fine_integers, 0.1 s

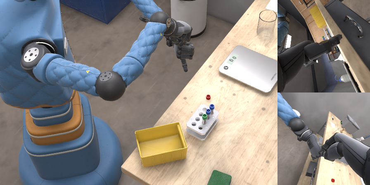R 576 -173 146, 0 0 -100, 83 56 0, 0, tips 16 47 121, 24 55 123, 6 51 120, -14 43 56. L 660 -185 71, 85 -52 -9, 51 85 -16, 0, tips 104 -55 75, 25 -44 54, 6 -43 51, -14 -43 54. Camera 314 -1375 1409, 5 62 -78, 98 -17 -7
57579,-17276,14647,14702,27760,20,0,1638,4681,12112,2421,5475,12337,560,5083,12011,-1355,4277,5649,65986,-18462,7122,3306,16589,-5402,0,10375,-5515,7493,2519,-4395,5445,560,-4322,5128,-1367,-4339,5364

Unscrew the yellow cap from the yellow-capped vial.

57598,-17284,14689,14714,27767,24,0,1734,5936,11526,2335,4235,11783,560,4331,11594,-1347,4285,5651,65931,-18556,7144,3334,16641,-5532,0,10377,-5502,7499,2529,-4553,5421,560,-4491,5026,-1368,-4469,5245
